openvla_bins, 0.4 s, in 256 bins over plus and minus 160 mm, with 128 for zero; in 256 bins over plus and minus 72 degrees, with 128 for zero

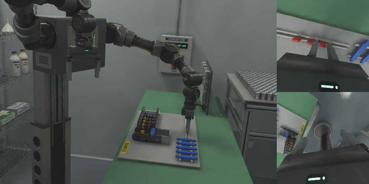R -221 -65 1269, -5 96 26, -81 11 -58, 110. L 281 206 1799, -6 96 26, -14 25 -96, 30. Base. Camera 687, 6 -96 -26

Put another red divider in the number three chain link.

128 128 128 128 128 128 255 128 129 128 128 128 128 0 128 128 128
